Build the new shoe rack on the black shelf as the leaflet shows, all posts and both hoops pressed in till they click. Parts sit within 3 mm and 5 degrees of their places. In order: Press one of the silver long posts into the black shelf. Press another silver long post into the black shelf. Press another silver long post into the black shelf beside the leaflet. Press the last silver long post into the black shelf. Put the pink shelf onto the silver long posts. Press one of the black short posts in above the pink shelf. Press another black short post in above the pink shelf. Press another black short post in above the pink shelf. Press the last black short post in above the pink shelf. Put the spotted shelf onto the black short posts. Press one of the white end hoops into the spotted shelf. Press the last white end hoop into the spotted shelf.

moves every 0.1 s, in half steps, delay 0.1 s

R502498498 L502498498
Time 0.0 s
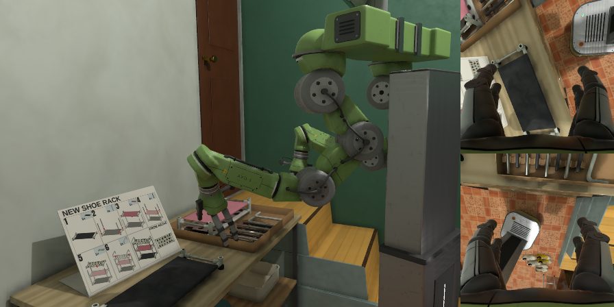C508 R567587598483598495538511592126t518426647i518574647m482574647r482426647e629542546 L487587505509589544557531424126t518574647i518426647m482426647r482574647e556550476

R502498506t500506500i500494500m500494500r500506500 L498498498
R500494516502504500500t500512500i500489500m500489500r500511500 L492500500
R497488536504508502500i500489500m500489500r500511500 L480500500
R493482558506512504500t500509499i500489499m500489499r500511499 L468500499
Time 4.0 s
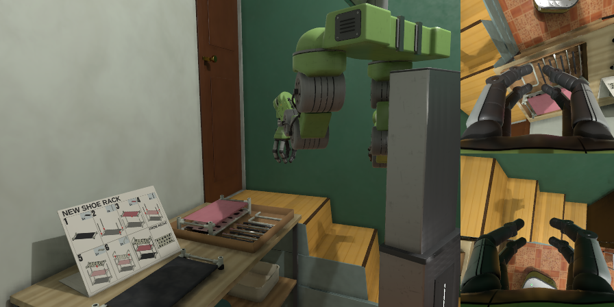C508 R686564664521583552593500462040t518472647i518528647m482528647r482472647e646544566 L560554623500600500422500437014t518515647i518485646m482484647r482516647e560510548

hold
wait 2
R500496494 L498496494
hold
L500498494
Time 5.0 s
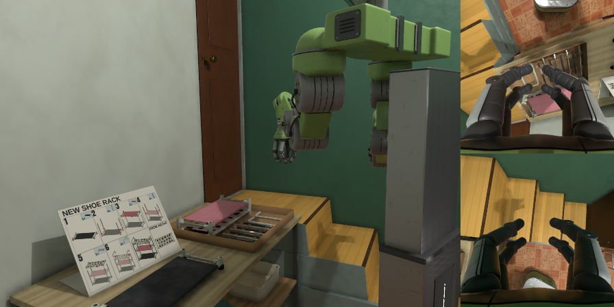C508 R686564663521583552593500462040t518472647i518528647m482528647r482472647e646544566 L560555623500600500422500437014t518515647i518485646m482484647r482516647e560510547

B508484521
B514473536
B519464548
B523457557
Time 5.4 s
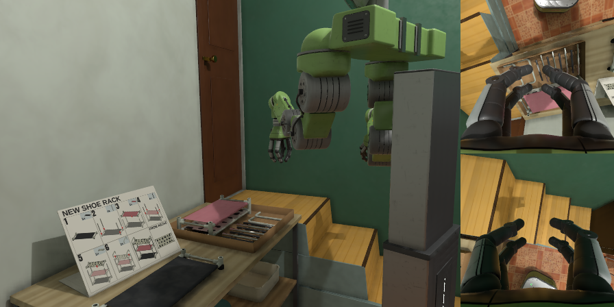C508 R677563675517583554595500470040t518472647i518528647m482528647r482472647e645544574 L554554625500600501427501431014t518515647i518485646m482484647r482516647e559510551

B526453563
B526453564
L496498494 B524456560
B521461552
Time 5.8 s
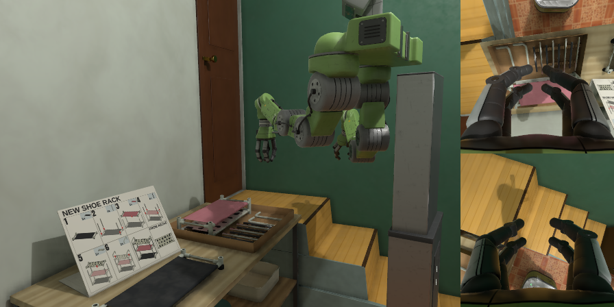C508 R651565708507583555599500487040t518472647i518528647m482528647r482472647e637544599 L539555637500600500441500420014t518515647i518485646m482484647r482516647e557510561

B517469542
B511479528
B505490513
hold
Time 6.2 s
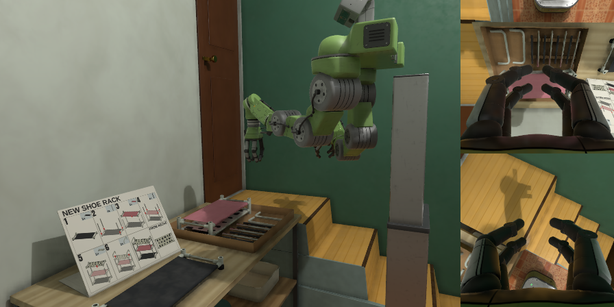C508 R631564722502583556600500498040t518472647i518528647m482528647r482472647e629544615 L527555640501600500450500414014t518515647i518485646m482484647r482516647e554511568

hold
hold
hold
hold
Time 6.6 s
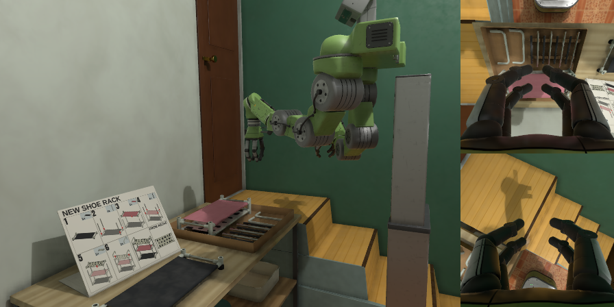C508 R632563721501583556600500498040t518472647i518528647m482528647r482472647e629544616 L528554638500600500450501414014t518515647i518485646m482484647r482516647e554511568

hold
hold
hold
hold
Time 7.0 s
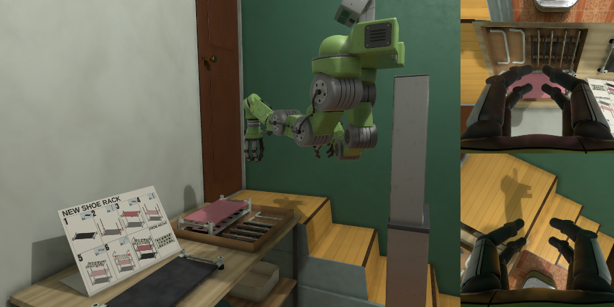C508 R631564722501583556600500498040t518472647i518528647m482528647r482472647e629544617 L528555640500600500450500414014t518515647i518485646m482484647r482516647e554510569

hold
R500500496 L502500496
R500508500e500508504 L500508498e500508504
R500520500e500520504 L500518498e500518502
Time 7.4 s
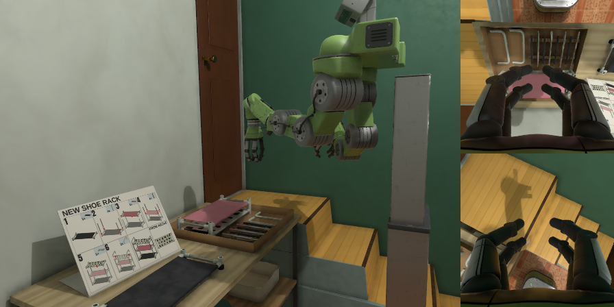C508 R631564722501583556600500498040t518472647i518528647m482528647r482472647e629544616 L528555639500600500450500414014t518515647i518485646m482484647r482516647e554511568

R500530498e500532502 L500530498e500530502
R500538496e500540502 L502540496e500538502
R502546496e500546500 L502548496e500546502
R502552496e500548500 L502552496e500550502
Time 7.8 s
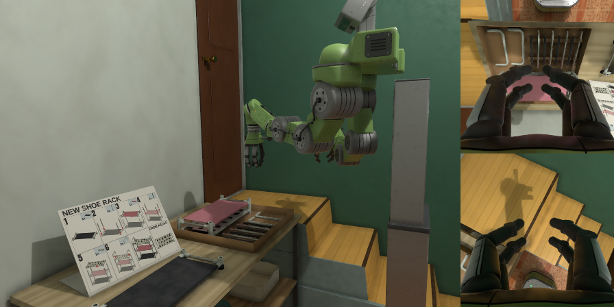C508 R631572722501583556600500498040t518472647i518528647m482528647r482472647e629550616 L528562639500600500450500414014t518515647i518485646m482484647r482516647e554517568

R502550496e500548500 L500550496e500550502
R500544496e500546502 L500544496e500546502
R500544498e500546502 L500544496e500546502
R500544498e500546502 L502544496e500546502
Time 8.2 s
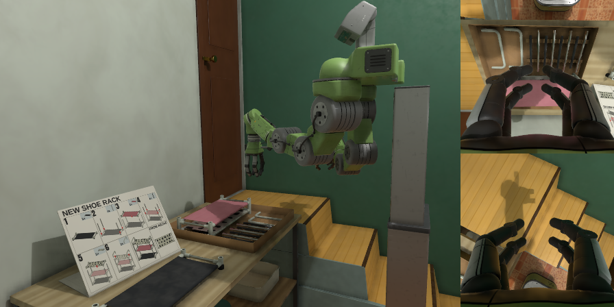C508 R631582722501583556600500498040t518472647i518528647m482528647r482472647e629560616 L528573639500600500450500414014t518515647i518485646m482484647r482516647e554527568

R500544496e500546502 L502546496e500546502
R502542496e500546502 L502542496e500544502
R502542496e500546504 L500542496e500544502
R500542498e500546504 L500542496e498544502
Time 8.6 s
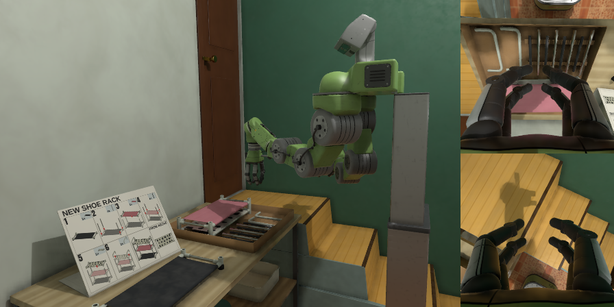C508 R631592722501583556600500498040t518472647i518528647m482528647r482472647e629570616 L528583639500600500450500414014t518515647i518485646m482484647r482516647e554537568

R500544498e500546504 L500544498e500544502
R500546498e500546502 L502546498e500546502
R502544496e500546502 L502546496e500546502
R502542496e500544502 L502542496e500544502
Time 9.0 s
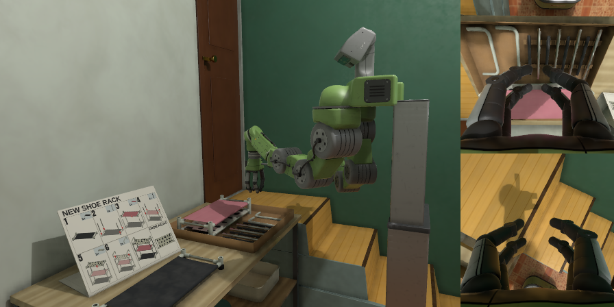C508 R631602722501583556600500498040t518472647i518528647m482528647r482472647e629580616 L528592639500600500450500414014t518515647i518485646m482484647r482516647e554546568

R502540498e500542502 L500540496e500542502
R500538498e500542504 L500538496e500540502
R500536498e500542504 L500538496e500538502
R500528496e500538504 L500530496e500534504
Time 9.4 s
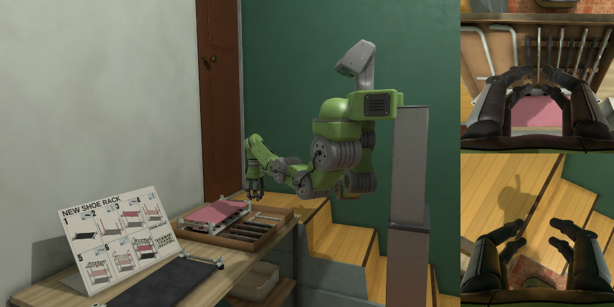C508 R631611722501583556600500498040t518472647i518528647m482528647r482472647e629589616 L528601639500600500450500414014t518515647i518485646m482484647r482516647e554556568

R500518496e500526504 L502518498e500524504
R500506498 L502508498
hold
hold
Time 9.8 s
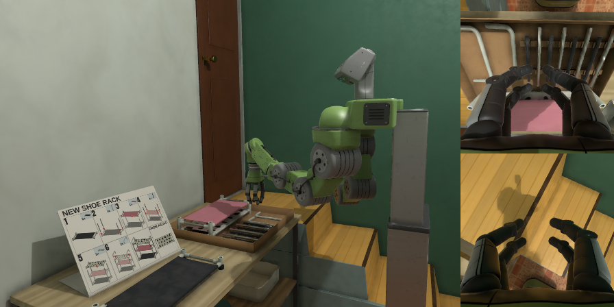C508 R631614722501583556600500498040t518472647i518528647m482528647r482472647e629595617 L528605639500600500450500414014t518515647i518485646m482484647r482516647e554561569

hold
hold
L500508496
L498520496
L496540494
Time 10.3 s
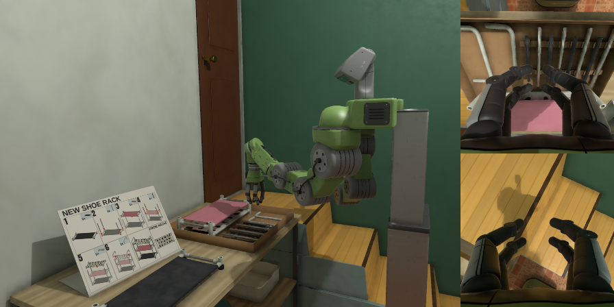C508 R631614722501583556600500498040t518472647i518528647m482528647r482472647e629595617 L528606639500600500450500414014t518515647i518485646m482484647r482516647e554561569

L496554494
L498560494
L498554496
L500540496
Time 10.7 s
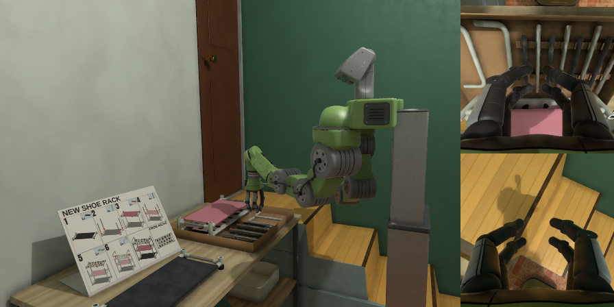C508 R631614722501583556600500498040t518472647i518528647m482528647r482472647e629595617 L527616639501600500450500414014t518515647i518485646m482484647r482516647e554568568

L500522498
L502508498
hold
hold
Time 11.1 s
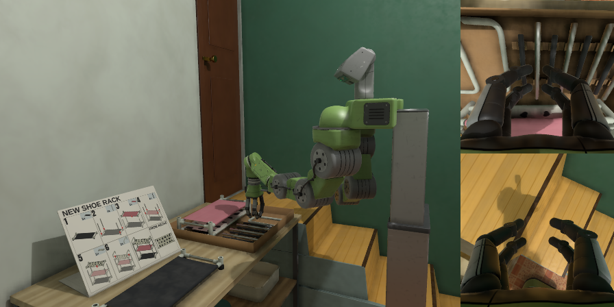C508 R631614722501583556600500498040t518472647i518528647m482528647r482472647e629595617 L527622639501600500450500414014t518515647i518485646m482484647r482516647e554571567

hold
L500502496
L500508496
L500516496
L500518496500498502500
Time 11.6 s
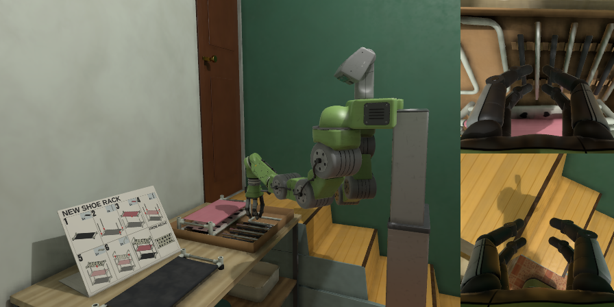C508 R631614722501583556600500498040t518472647i518528647m482528647r482472647e629595617 L527623639500600500450500414014t518515647i518485646m482484647r482516647e554571567

L500516496
L502512498
L502506498
hold
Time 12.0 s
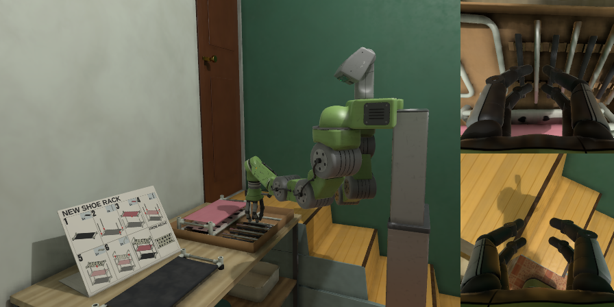C508 R631614722501583556600500498040t518472647i518528647m482528647r482472647e629595617 L527627638500600500450500413014t518515647i518485646m482484647r482516647e554573567

hold
L500506496
L500516496
L500526498
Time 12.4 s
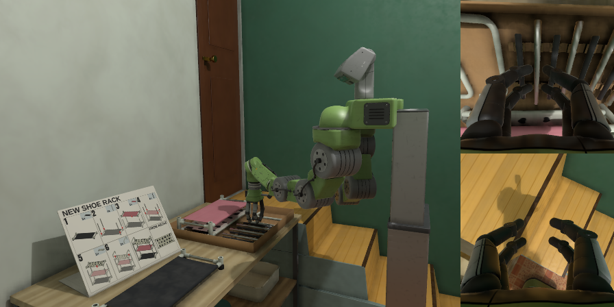C508 R631614722501583556600500498040t518472647i518528647m482528647r482472647e629595617 L527628638500600500450500413014t518515647i518485646m482484647r482516647e554574567

L502530498
L502528498
L502526496
L500520496
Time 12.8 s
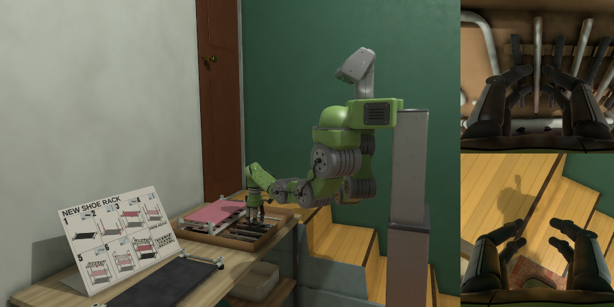C508 R631614722501583556600500498040t518472647i518528647m482528647r482472647e629595617 L527634639500600500450500413014t518515647i518485646m482484647r482516647e555576566

L500514496
hold
hold
hold
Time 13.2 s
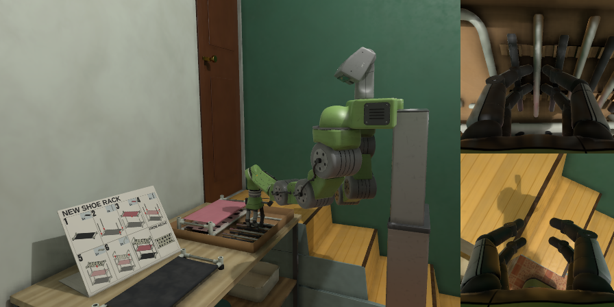C508 R631614722501583556600500498040t518472647i518528647m482528647r482472647e629595617 L527636639499600500450500413014t518515647i518485646m482485647r482515646e555577566

L502502496
Lt500497500i500502500m500503500r500498500
L502504496500500498500t500494500i500504500m500505500r500496500
Li500504500m500505500r500496500
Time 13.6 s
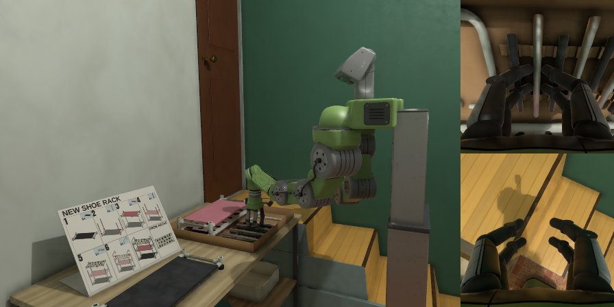C508 R631614722501583556600500498040t518472647i518528647m482528647r482472647e629595617 L527637638499600500450500413012t518514647i518486646m482486647r482514646e555577566

L500500498t500497500i500504500m500502500r500499500
Lt500497498i500504498m500505498r500497498
Lt500493496i500509496m500510495r500492496
Lt500490495i500513494m500514493r500487494
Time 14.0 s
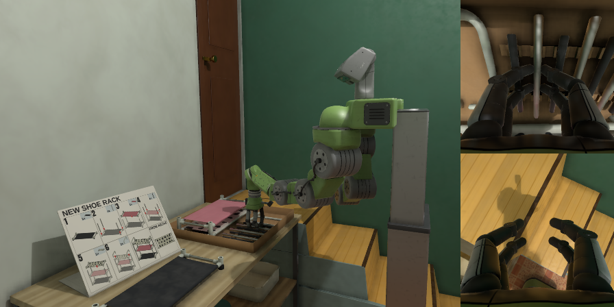C508 R631614722501583556600500498040t518472647i518528647m482528647r482472647e629595617 L527637639500600500450500413008t518512647i518488646m482488647r482512646e554577566

Lm500513494r500487495
hold
L500492496m500512495
L500484496
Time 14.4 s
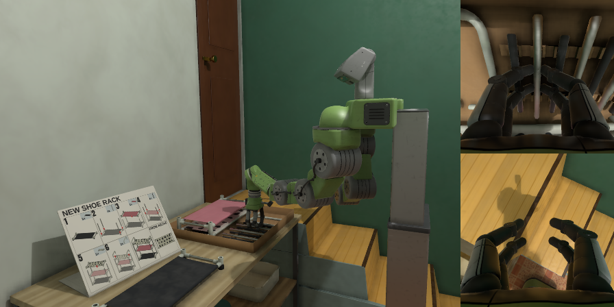C508 R631614722501583556600500498040t518472647i518528647m482528647r482472647e629595617 L527637639500600500450500413007t518511646i518488646m482489646r482511646e554577566

L500466498
L502448498
R502498496 L502426498
L502412496e496468508
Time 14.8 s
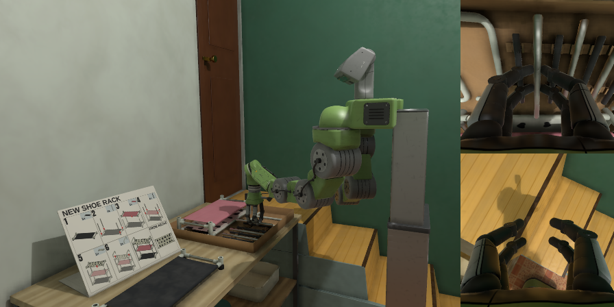C508 R631614722501583556600500498040t518472647i518528647m482528647r482472647e629595617 L527629638500600500450500413007t518511646i518488646m482489646r482511646e554575566

Re500504502 L496408496504498500500e494464506
L490416494506494498500
L482432490512488496500
L474456486520484494500
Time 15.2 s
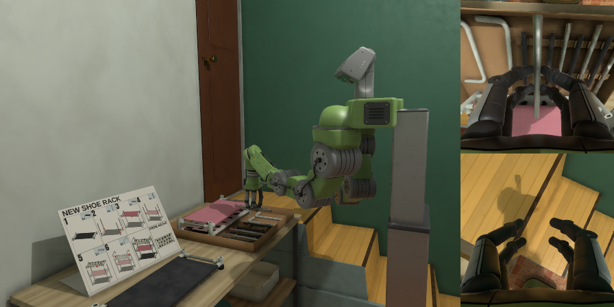C508 R632614722501583556600500498040t518472647i518528647m482528647r482472647e629595617 L526611638501600504453504412007t518511646i518488646m482489646r482511646e554568566

L466474483526480494500
L464484483528478492500
L462488483528476492500
L460490481526474492500
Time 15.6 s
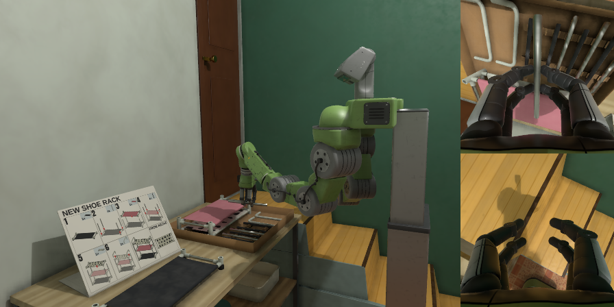C508 R631614722501583556600500498040t518472647i518528647m482528647r482472647e629595617 L518606636503597523467523408007t518511646i518488646m482489646r482511646e550572559

L456488479526474490500
L454488477526474488500
L452488473526474488500
R500498498 L452488471526474488500
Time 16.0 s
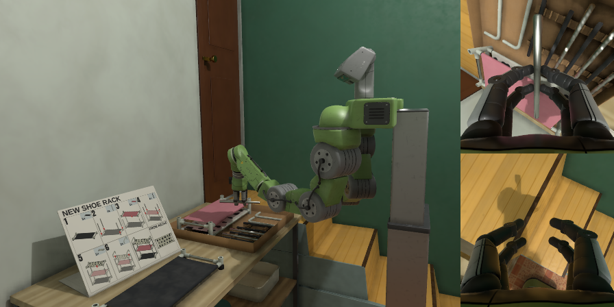C508 R631614722501583556600500498040t518472647i518528647m482528647r482472647e629595617 L509604633504591541487541410007t518511646i518488646m482489646r482511646e547578550

L452486471526474488500
L450486471526472488500
L449484469524472488500
L449482465524474488500
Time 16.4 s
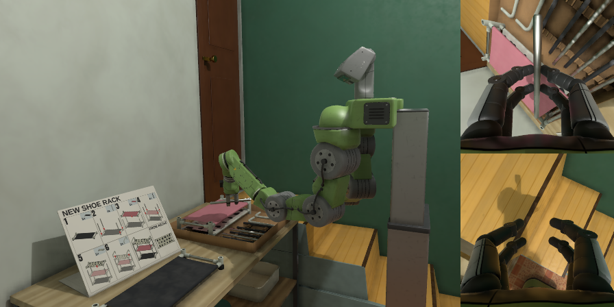C508 R631614722501583556600500498040t518472647i518528647m482528647r482472647e629595617 L499601628502581558508558419007t518511646i518488646m482489646r482511646e544583541

L447482463526474486500
L447482461526472486500
L447482459524472488500e495524466
Re500498500 L447482455524474488500e493526466
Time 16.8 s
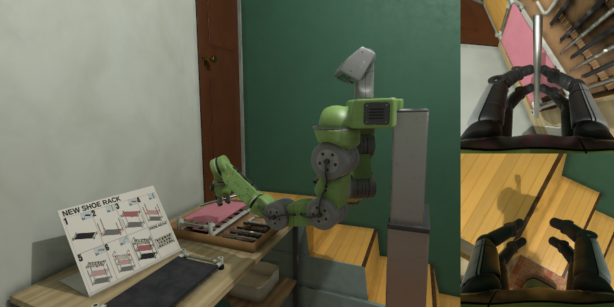C508 R631614722501583556600500498040t518472647i518528647m482528647r482472647e629595617 L487597621496570571529569434007t518511646i518488646m482489646r482511646e543587533

L445480453526474488500
L443480451526472488500
L443482447524472488500
L443482445524472488500
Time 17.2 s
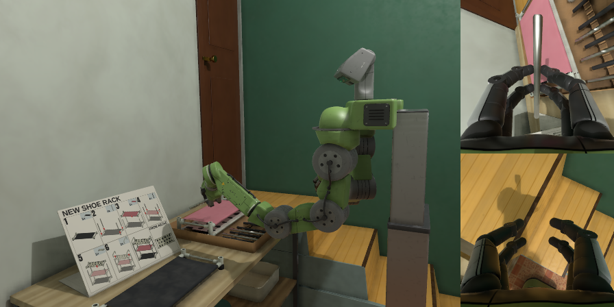C508 R631614722501583556600500498040t518472647i518528647m482528647r482472647e629595617 L475592612487557581547576455007t518511646i518488646m482489646r482511646e542592526

L443480443526474488500
L443484439526474488500
L441484435526472488500
L443484433526472488500
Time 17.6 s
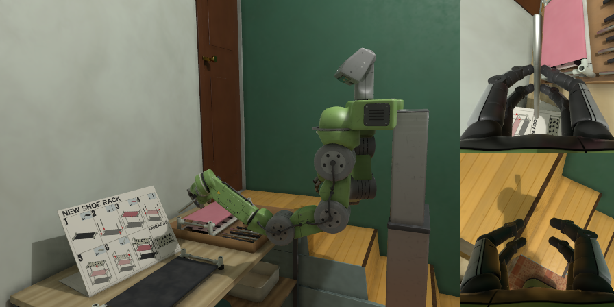C508 R631614722501583556600500498040t518472647i518528647m482528647r482472647e629595617 L462589600475543587560577479007t518511646i518488646m482489646r482511646e541594519

L443484429524472488500
L443484427524472490500
L443486423526472490500
L443490419526472490500
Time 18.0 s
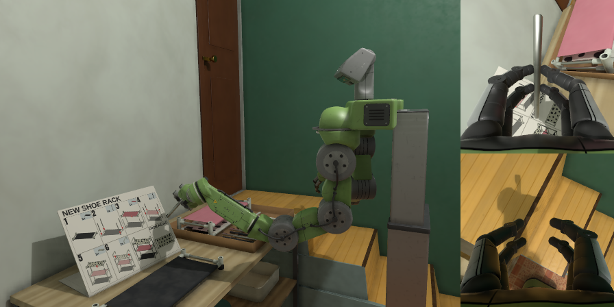C508 R631614722501583556600500498040t518472647i518528647m482528647r482472647e629595617 L449585585461530587568573505007t518511646i518488646m482489646r482511646e542597513

L443490415526472490500
L446490413526472490500
L448492409526472490500
L450496407526472490500
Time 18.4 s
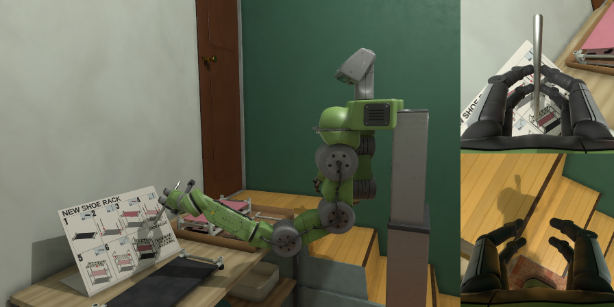C508 R631614722501583556600500498040t518472647i518528647m482528647r482472647e629595617 L437583568446518582570564532007t518511646i518488646m482489646r482511646e542599507

L450498403524472490500
L452496401524472492500
L454498399524472492500
L458504399524472492500
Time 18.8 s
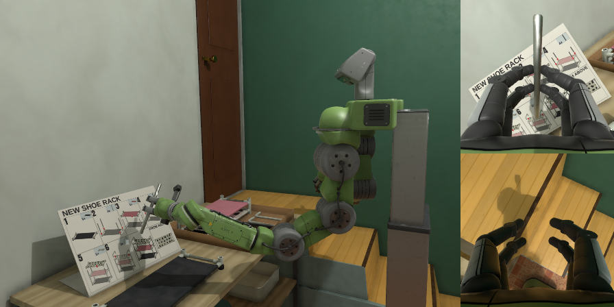C508 R631614722501583556600500498040t518472647i518528647m482528647r482472647e629595617 L425582547432508572565551556007t518511646i518488646m482489646r482511646e542600502

L460504399524474492500
L462506397524474492500
L464508395524474492500
L466512395522474492500
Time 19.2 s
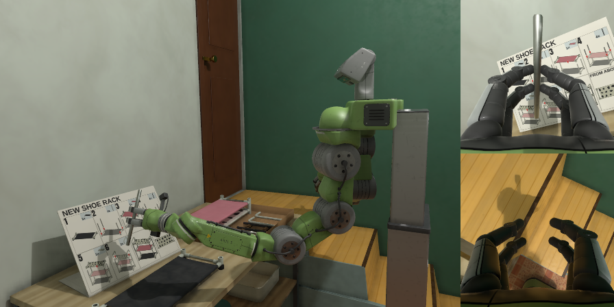C508 R631614722501583556600500498040t518472647i518528647m482528647r482472647e629595617 L416583525420501560556536575007t518511646i518488646m482489646r482511646e541600498

L468518397520474492500
L468520397520476492500
L470528399520476490500
L470528399520476490500
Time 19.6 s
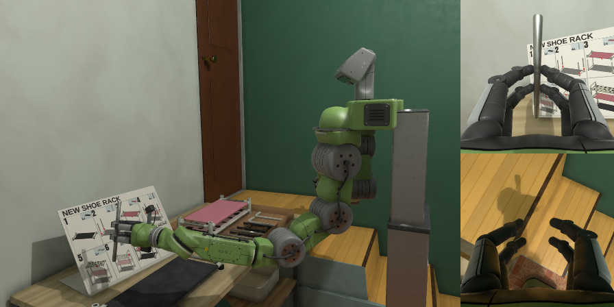C508 R631614722501583556600500498040t518472647i518528647m482528647r482472647e629595617 L408587503411498545544520588007t518511646i518488646m482489646r482511646e539600493

L472532401520476490500
L474530406518478490500
L477530422516482492500
L483530440512486494500
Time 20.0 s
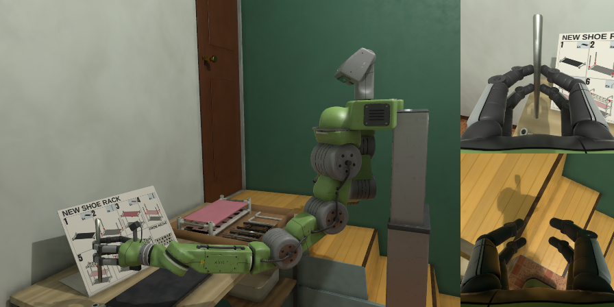C508 R631614722501583556600500498040t518472647i518528647m482528647r482472647e629595617 L402594483405500530530505595007t518511646i518488646m482489646r482511646e535599488

L491524466506490496500
L496514484502494498500
L500506496
hold
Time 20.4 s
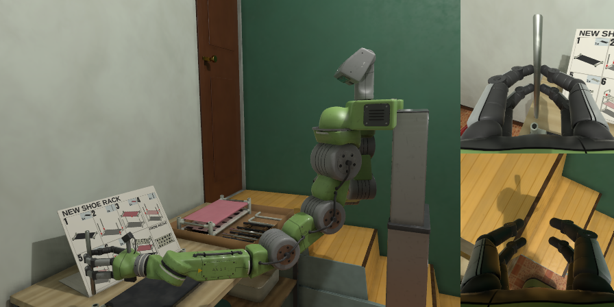C508 R631614722501583556600500498040t518472647i518528647m482528647r482472647e629595617 L399598476403500525525500597007t518511646i518488646m482489646r482511646e533598486

hold
L502498500
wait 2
L502498502
L504498504
hold
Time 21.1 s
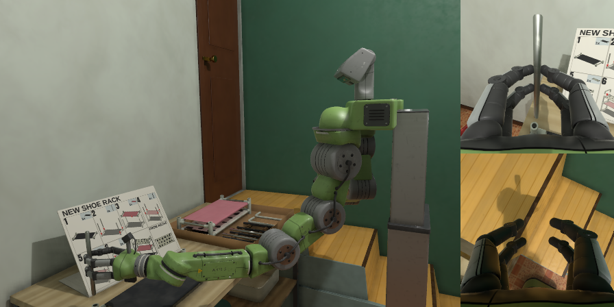C508 R631614722501583556600500498040t518472647i518528647m482528647r482472647e629595617 L399599476403501525525500597007t518511646i518488646m482489646r482511646e533598486

hold
hold
hold
L504504496
L506512492500500502500
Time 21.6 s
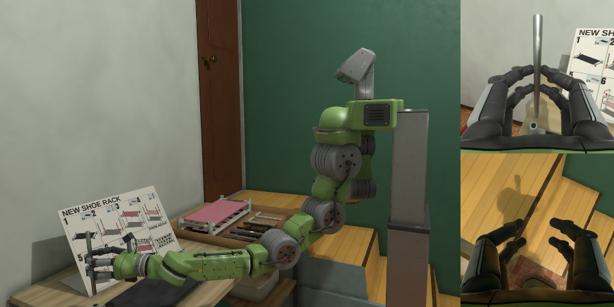C508 R631614722501583556600500498040t518472647i518528647m482528647r482472647e629595617 L400599477403501525525500597007t518511646i518488646m482489646r482511646e533598486

L506520490500500504500
L506524490
L506522494500500502500i500513494m500511496
L504518498
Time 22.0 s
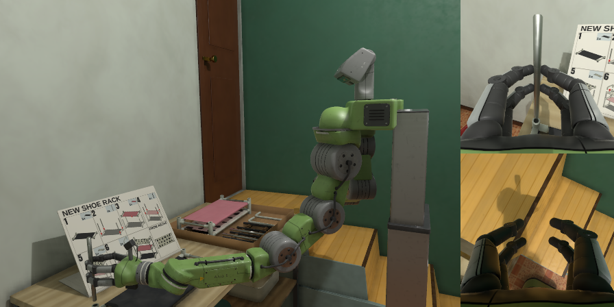C508 R631614722501583556600500498040t518472647i518528647m482528647r482472647e629595617 L401603475403499525525500597007t518511646i518488646m482489646r482511646e534600485

L502512500
L502510500
L502510500
L502514500
